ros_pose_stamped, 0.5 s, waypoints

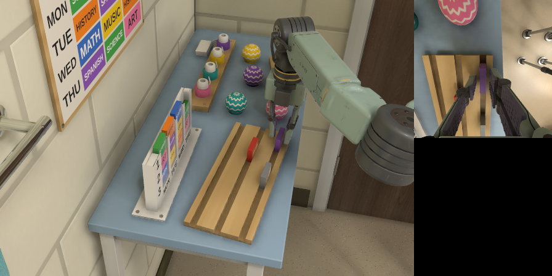R 583 52 50, 0 0 -100, -100 -5 0, 24. Base. Camera 393 966 757, 30 -72 -62, -92 -39 1
pose: {position: {x: 0.5826, y: 0.0520, z: 0.0495}, orientation: {x: 0.725, y: -0.689, z: 0.000, w: 0.000}}
gripper: {position: 0.0241}
base: {forward: 0.0000, left: 0.0000, turn_left: 0.000}

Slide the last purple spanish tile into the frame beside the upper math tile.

pose: {position: {x: 0.5825, y: 0.0519, z: 0.0492}, orientation: {x: 0.726, y: -0.687, z: -0.002, w: -0.002}}
gripper: {position: 0.0002}
base: {forward: -0.0003, left: -0.0003, turn_left: 0.000}
